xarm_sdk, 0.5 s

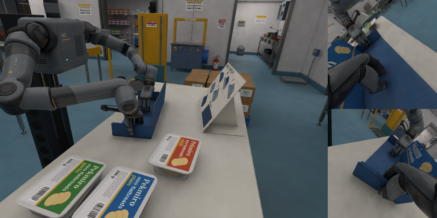R 492 -239 30, 0 -1 -100, 0 100 -1, 4, tips 16 36 122, 24 55 122, 6 57 121, -14 57 120. L 483 34 19, 1 0 -100, 0 100 0, 21, tips 17 -30 123, 25 -67 124, 6 -67 124, -14 -68 121. Base. Camera 717 -943 476, -11 90 -42, 99 13 3
right.set_servo_cartesian([491.6, -239.3, 29.9, -179.5, 0.1, 179.7])
right.set_gripper_position(33)
right.move_thumb(16.3, 35.8, 122.4)
right.move_index(24.3, 55.5, 122.3)
right.move_middle(5.6, 56.6, 121.5)
right.move_ring(-13.5, 57.2, 120.1)
left.set_servo_cartesian([483.5, 34.2, 18.7, 180.0, 0.4, 179.8])
left.set_gripper_position(184)
left.move_thumb(17.1, -29.9, 122.8)
left.move_index(25.4, -67.2, 124.0)
left.move_middle(5.6, -67.2, 124.3)
left.move_ring(-14.5, -68.4, 121.1)
base.move(0.0, 0.0, 0.0)

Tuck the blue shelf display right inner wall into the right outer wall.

right.set_servo_cartesian([522.4, -169.0, 25.8, -180.0, -0.1, 177.9])
right.set_gripper_position(1)
right.move_thumb(22.3, 64.8, 109.4)
right.move_index(23.6, 40.6, 115.7)
right.move_middle(5.6, 52.6, 120.5)
right.move_ring(-13.6, 56.0, 119.8)
left.set_servo_cartesian([522.5, 106.1, 12.6, 179.9, 0.2, 178.1])
left.set_gripper_position(212)
left.move_thumb(16.9, -27.2, 123.7)
left.move_index(25.2, -67.1, 124.1)
left.move_middle(5.6, -67.4, 124.4)
left.move_ring(-14.5, -67.7, 121.6)
